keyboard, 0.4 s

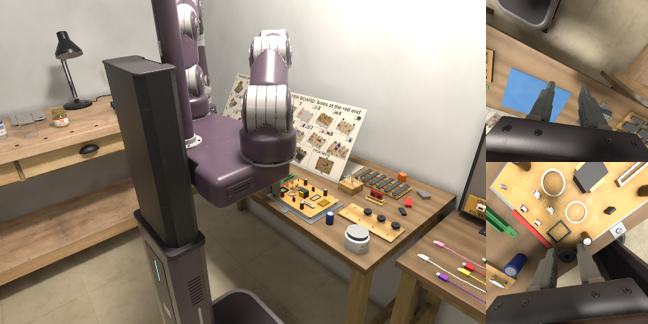R 84 637 991, 0 100 1, 12 1 -99, 34. L -183 518 1266, 0 100 0, -81 0 58, 40. Base. Camera 678, -2 47 88, 100 5 0

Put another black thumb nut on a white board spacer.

R> d2 r26 s1 z3
